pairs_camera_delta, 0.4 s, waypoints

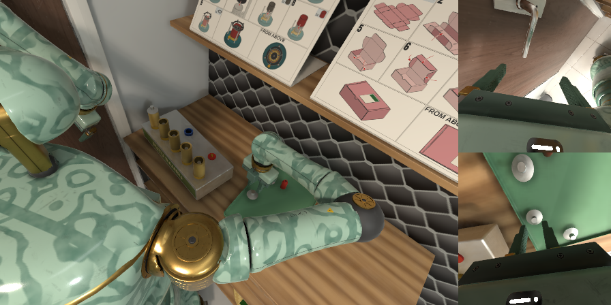R 91 116 825, -8 65 76, 69 59 -43, 30. L -456 -90 672, -68 27 68, 55 81 23, 110. Base. Camera 772, 8 -64 -76

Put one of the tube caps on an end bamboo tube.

R: position x=-4 y=+25 z=+30 | L: position x=+0 y=+0 z=+0 | base forward=+0 left=+0 turn_left=+0.0
